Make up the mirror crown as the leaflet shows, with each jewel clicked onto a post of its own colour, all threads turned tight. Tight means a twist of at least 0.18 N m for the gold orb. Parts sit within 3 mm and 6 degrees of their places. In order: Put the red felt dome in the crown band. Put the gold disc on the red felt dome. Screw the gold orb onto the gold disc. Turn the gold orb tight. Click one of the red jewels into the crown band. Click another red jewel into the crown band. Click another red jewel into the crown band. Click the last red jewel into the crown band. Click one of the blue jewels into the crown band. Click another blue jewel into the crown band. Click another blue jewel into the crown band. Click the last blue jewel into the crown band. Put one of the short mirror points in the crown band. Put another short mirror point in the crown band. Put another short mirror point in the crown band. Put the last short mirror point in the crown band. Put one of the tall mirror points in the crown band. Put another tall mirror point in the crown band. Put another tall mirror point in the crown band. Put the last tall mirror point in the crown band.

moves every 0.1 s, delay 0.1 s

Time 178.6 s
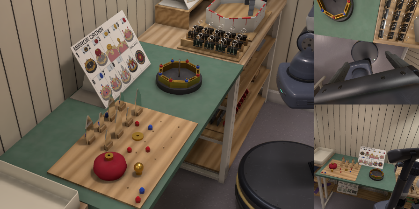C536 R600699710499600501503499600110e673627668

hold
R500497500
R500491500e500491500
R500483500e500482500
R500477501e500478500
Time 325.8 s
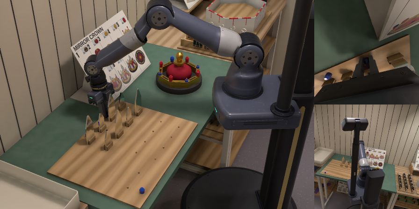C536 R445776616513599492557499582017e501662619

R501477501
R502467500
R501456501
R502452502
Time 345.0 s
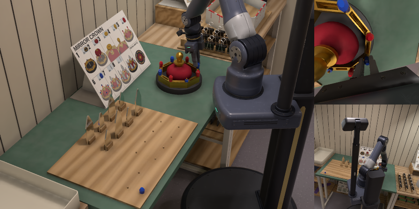C536 R545761692515599493546499589017e556628664

hold
R500508499
R500504499
R500501499
R500498499
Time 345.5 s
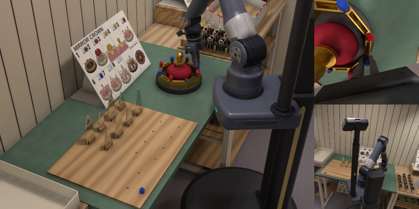C536 R545761692514599493546499589017e556628664

R500497499
hold
hold
R500497499500500500513
hold
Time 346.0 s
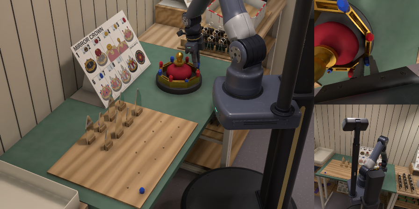C536 R545761692514599493546500589017e556627664

hold
hold
hold
hold
R500494500
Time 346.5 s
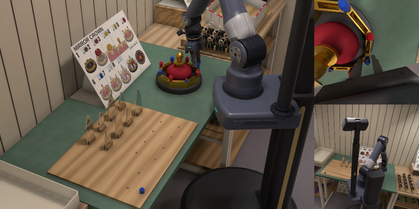C536 R545761692514599493546500589030e556627663

R500488499
R497482492
R494480482500500500504
R490484468500499501500
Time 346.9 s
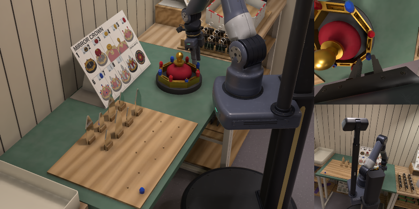C536 R544755690514599494546499589031e558624659

R486491456
R483497450500498501500
R483501449500498501500
R484502449500498501500
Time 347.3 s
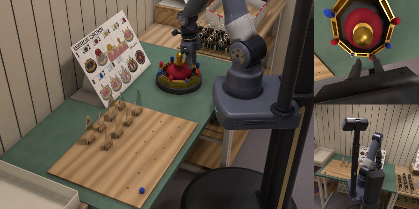C536 R537751671512599494544500590034e557619647

R483501448500499502500
R483502448500499502500
R483502449500498502500
R482502448
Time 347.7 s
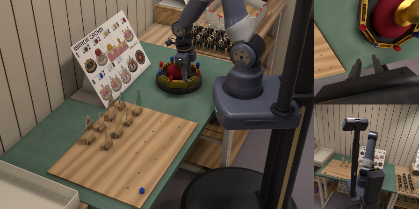C536 R529752648511599496542499591034e554617635

R483502448500499501500
R483502448500498502500
R483502448
R483502449499499501500
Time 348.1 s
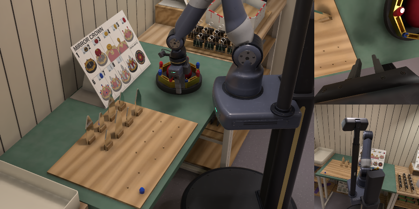C536 R521753625509600497540499592034e549616623

R483502449499498502500
R483501449
R483501448500499501500
R483502448500498501500
